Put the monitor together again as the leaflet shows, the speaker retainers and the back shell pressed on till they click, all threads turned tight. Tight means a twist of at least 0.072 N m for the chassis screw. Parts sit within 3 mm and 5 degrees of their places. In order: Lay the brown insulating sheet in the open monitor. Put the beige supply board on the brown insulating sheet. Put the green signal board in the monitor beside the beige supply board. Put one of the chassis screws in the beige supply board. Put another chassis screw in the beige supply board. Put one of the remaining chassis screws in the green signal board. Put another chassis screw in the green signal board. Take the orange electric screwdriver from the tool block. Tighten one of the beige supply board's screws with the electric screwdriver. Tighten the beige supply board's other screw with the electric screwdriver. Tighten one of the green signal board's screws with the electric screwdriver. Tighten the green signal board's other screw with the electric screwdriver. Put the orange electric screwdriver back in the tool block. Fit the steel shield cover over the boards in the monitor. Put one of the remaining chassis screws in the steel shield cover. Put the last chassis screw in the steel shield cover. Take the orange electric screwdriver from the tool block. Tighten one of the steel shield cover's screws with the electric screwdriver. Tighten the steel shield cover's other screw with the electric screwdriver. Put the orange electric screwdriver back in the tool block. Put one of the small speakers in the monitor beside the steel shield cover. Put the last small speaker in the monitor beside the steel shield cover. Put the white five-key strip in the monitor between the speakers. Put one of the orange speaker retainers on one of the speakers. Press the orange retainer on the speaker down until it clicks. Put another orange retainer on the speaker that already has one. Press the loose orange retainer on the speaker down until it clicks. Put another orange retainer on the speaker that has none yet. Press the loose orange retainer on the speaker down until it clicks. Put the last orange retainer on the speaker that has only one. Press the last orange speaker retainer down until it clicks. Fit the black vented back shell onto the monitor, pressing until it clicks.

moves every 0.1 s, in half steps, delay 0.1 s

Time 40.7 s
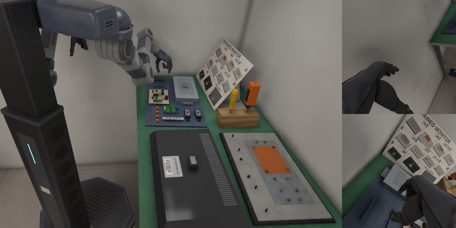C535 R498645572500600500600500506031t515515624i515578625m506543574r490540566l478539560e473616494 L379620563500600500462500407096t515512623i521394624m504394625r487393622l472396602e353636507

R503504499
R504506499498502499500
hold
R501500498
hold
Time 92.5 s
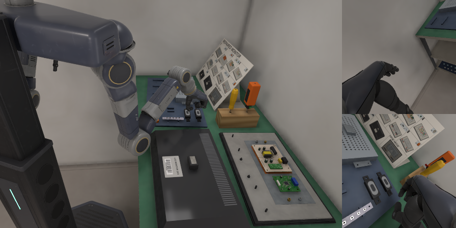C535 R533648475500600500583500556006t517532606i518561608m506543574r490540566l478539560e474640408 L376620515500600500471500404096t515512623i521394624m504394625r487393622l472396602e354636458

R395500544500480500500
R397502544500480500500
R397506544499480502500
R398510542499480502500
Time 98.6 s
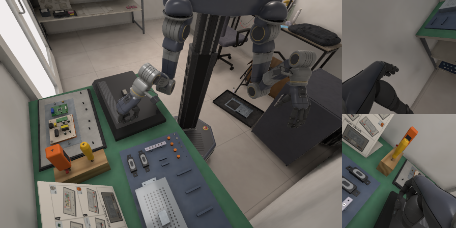C549 R460652372500600500412500453000t518535606i519554608m507545563r490543556l478542551e503654439 L633634374500600500492500600096t515512623i521394624m504394625r487393622l472396602e633650436

R395500535500534500500
R396500534499534502500
R396502534500534503500
R396504534502534501500
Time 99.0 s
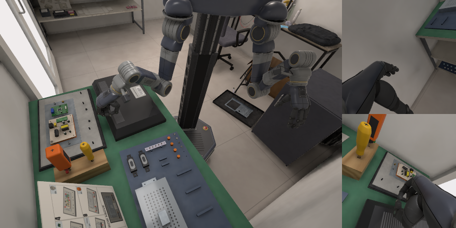C549 R437652379501600500403500477000t518535606i519554608m507545563r490543556l478542551e497652434 L633634374500600500492500600096t515512623i521394624m504394625r487393622l472396602e633650436

R397508535500534500500
R397512535499534502500e458484484
R397516535500534503500e455482487
R396518534500534503500
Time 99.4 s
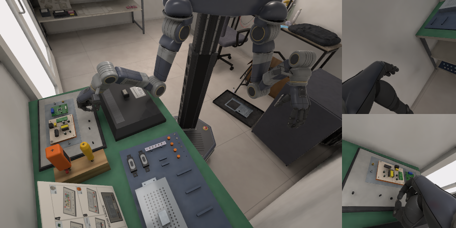C549 R414655386501600500400501502000t518535606i519554608m507545563r490543556l478542551e489649429 L633634374500600500492500600096t515512623i521394624m504394625r487393622l472396602e633650436

R399520533499534502500
R400522532499534502500
R404520530500534503500
R413520530500530503500
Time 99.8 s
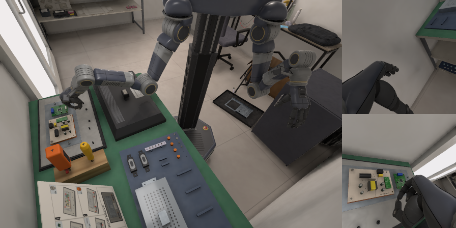C549 R392660393501600500404501528000t518535606i519554608m507545563r490543556l478542551e478643425 L633634374500600500492500600096t515512623i521394624m504394625r487393622l472396602e633650436

R442524521500520503500
R472524510500510503500
R492516503
hold
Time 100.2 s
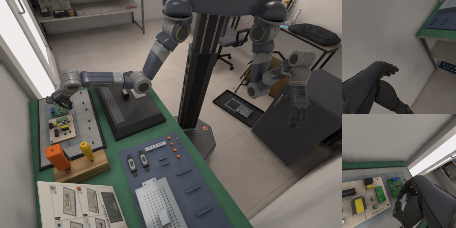C549 R380665397500600500408500540000t518535606i519554608m507545563r490543556l478542551e471638422 L633634374500600500492500600096t515512623i521394624m504394625r487393622l472396602e633650436

hold
hold
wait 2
R504496501
hold
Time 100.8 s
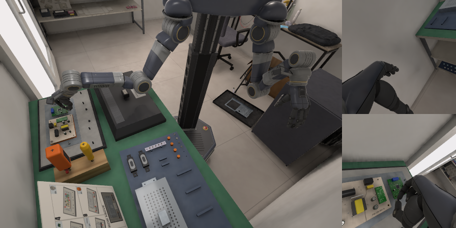C549 R380665397500600500408500540000t518535606i519554608m507545563r490543556l478542551e471638423 L633634374500600500492500600096t515512623i521394624m504394625r487393622l472396602e633650436

hold
R503498503
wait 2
R502514501
R502532501498500499500
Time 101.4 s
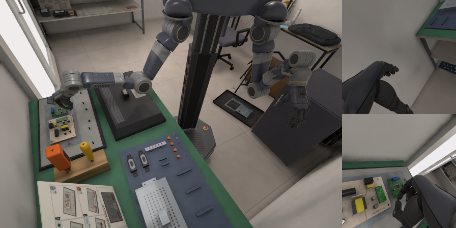C549 R381665397500600500408500540000t518535606i519554608m507545563r490543556l478542551e471638423 L633634374500600500492500600096t515512623i521394624m504394625r487393622l472396602e633650436

R500542503
R500540503
R502530501
R502518501
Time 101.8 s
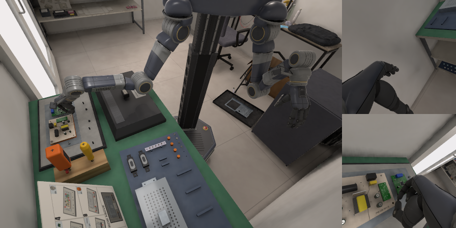C549 R381673397501600500408501540000t518535606i519554608m507545563r490543556l478542551e472640424 L633634374500600500492500600096t515512623i521394624m504394625r487393622l472396602e633650436

R503512503
R503508503
hold
R502502501
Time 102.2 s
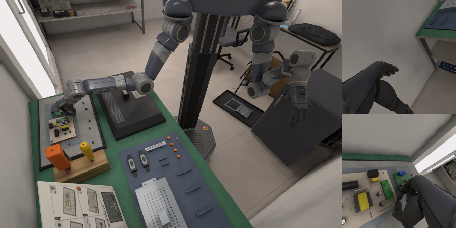C549 R381677397500600500408500540000t518535606i519554608m507545563r490543556l478542551e473640424 L633634374500600500492500600096t515512623i521394624m504394625r487393622l472396602e633650436

hold
hold
R502498501
R500496500
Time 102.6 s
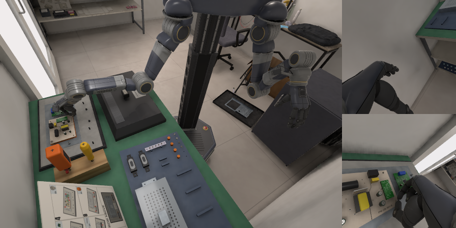C549 R381677397500600500408500540000t518535606i519554608m507545563r490543556l478542551e473640424 L633634374500600500492500600096t515512623i521394624m504394625r487393622l472396602e633650436

R500498500
R502500501
R502502501
hold
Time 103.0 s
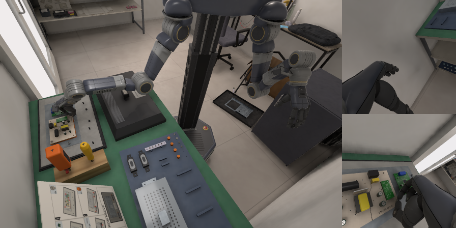C549 R381677397500600500408500540000t518535606i519554608m507545563r490543556l478542551e473640424 L633634374500600500492500600096t515512623i521394624m504394625r487393622l472396602e633650436

hold
hold
R503498503
R503492503
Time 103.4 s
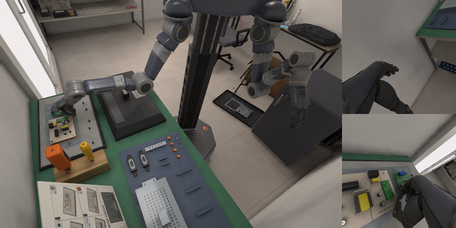C549 R381677397500600500408500540000t518535606i519554608m507545563r490543556l478542551e473640424 L633634374500600500492500600096t515512623i521394624m504394625r487393622l472396602e633650436

R503492503
R502496504
R502502504
R502502504i501494497
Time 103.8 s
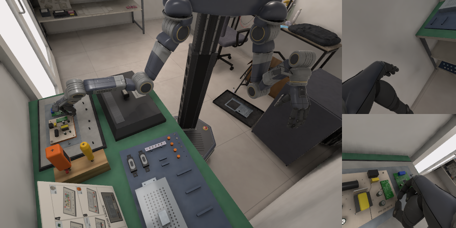C549 R381676397500600500408501540000t517535607i519554608m507545563r490543556l478542551e473640424 L633634374500600500492500600096t515512623i521394624m504394625r487393622l472396602e633650436

hold
R502502501
R502502501
hold
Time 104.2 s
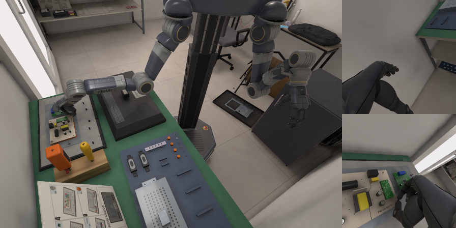C549 R381677397500600500408500540000t517535606i519554608m507545563r490543556l478542551e473640424 L633634374500600500492500600096t515512623i521394624m504394625r487393622l472396602e633650436

hold
R500498503
R499494502
R499498502
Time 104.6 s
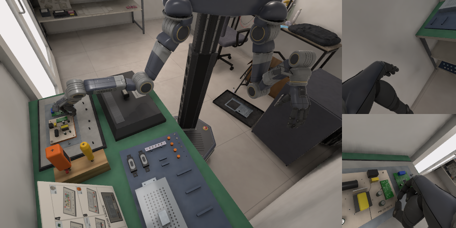C549 R381677397500600500408501540000t517535606i519554608m507545563r490543556l478542551e473640424 L633634374500600500492500600096t515512623i521394624m504394625r487393622l472396602e633650436

R502502501
R502502501
hold
hold
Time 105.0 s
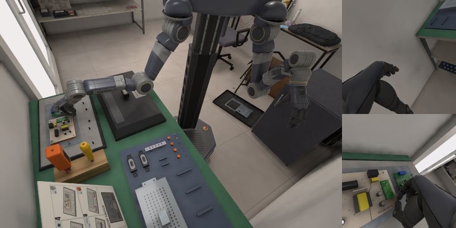C549 R381677397501600500408501540000t517535607i519553608m507545563r490543556l478542551e473640424 L633634374500600500492500600096t515512623i521394624m504394625r487393622l472396602e633650436

hold
R502500501
R502502501
hold
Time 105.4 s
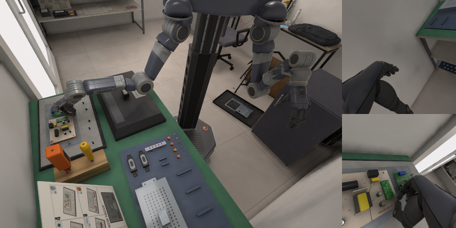C549 R381677397500600500408501540000t517535607i519553608m507545563r490543556l478542551e473640424 L633634374500600500492500600096t515512623i521394624m504394625r487393622l472396602e633650436

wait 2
R500498503
R502498504
hold
R502500504
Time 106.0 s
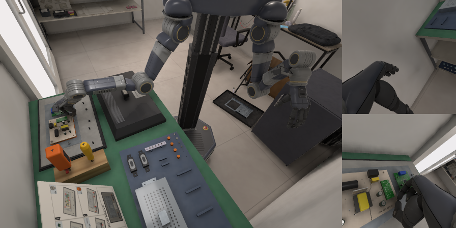C549 R381677397500600500408501540000t517535607i519553608m507545563r490543556l478542551e473640424 L633634374500600500492500600096t515512623i521394624m504394625r487393622l472396602e633650436

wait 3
R502498501
hold
R500498500
R500500500
hold
hold
R500500500
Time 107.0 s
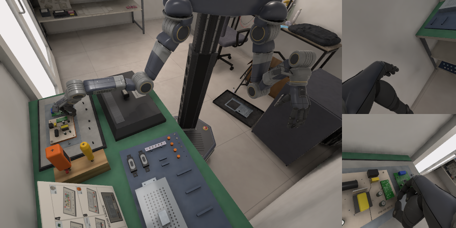C549 R381677397500600500408501540000t517535607i519553608m507545563r490543556l478542551e473640424 L633634374500600500492500600096t515512623i521394624m504394625r487393622l472396602e633650436

hold
hold
R501498498
R503498500
hold
R503500500
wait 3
Rt500503499i501497498
Rt501500500i500499500
Rt500498500i500502500
Rt500496501i499503500
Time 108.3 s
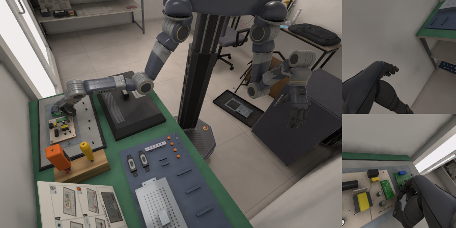C549 R381677397500600500408500540000t518535607i519554609m507545563r490543556l478542551e473640424 L633634374500600500492500600096t515512623i521394624m504394625r487393622l472396602e633650435

R503500503t500495501i500504500
Rt500498500i500504500
Rt500501499i500505499m500499503r500499502l500499501
Rm500499506r501496504l501497503
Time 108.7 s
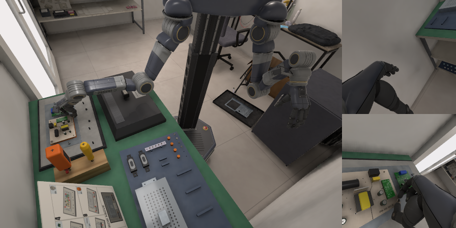C549 R381678397500600500408501540006t518531607i519558608m507545563r490543556l478542551e473640424 L633634374500600500492500600096t515512623i521394624m504394625r487393622l472396602e633650436

R502488501i499502500m500500507r500499505l500499504
R502472501t500501500m500500506r500499503l500499503
R513460498500498500500t500499500i500501500m500500505r500500506l500499506
R532456494500490500500
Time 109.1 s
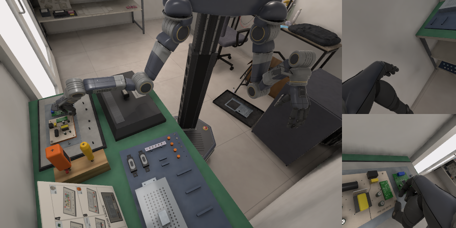C549 R381674397500600500408500540005t518533606i518561608m507544571r490541560l478540555e473640424 L633634374500600500492500600096t515512623i521394624m504394625r487393622l472396602e633650436

R560458486500480500500t500499500r500499505
R585464479500470500500m500500502r500500502e545534524
R599468475500466500500
R603470474500464500500
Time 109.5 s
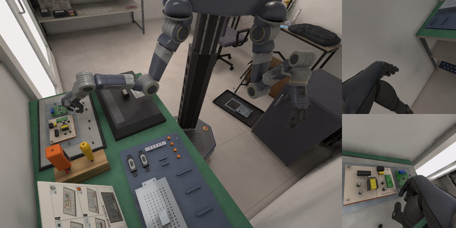C549 R395666393500600500403500524006t518532606i518562608m507544574r490540566l478539559e480645426 L633634374500600500492500600096t515512623i521394624m504394625r487393622l472396602e633650435

R604470472500462500500l501500500
R607474472501462498500t500501500
R606478473500464497500
R607482472500464497500
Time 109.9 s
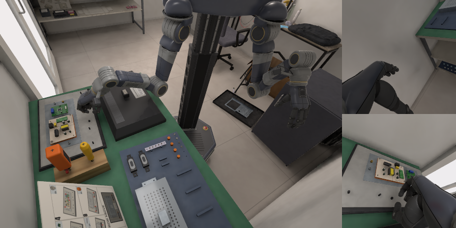C549 R418660387499600500400499496006t518532606i518562608m507544574r490540566l479539559e491651432 L633634374500600500492500600096t515512623i521394624m504394625r487393622l472396602e633650435

R607488472500462500500
R607492472500462500500
R607496472500464497500
R607498472500464497500
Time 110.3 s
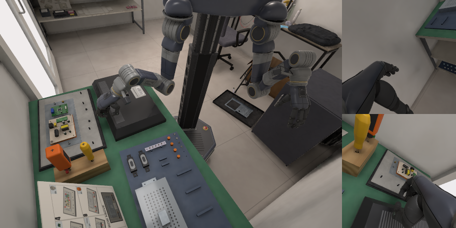C549 R441657380499600500405499469005t518533606i518562608m507544574r490540566l479539559e501654438 L633634374500600500492500600096t515512623i521394624m504394625r487393622l472396602e633650435

R607500472500464500500
R607500472500464500500
R607502472500464497500
R606504471500462497500
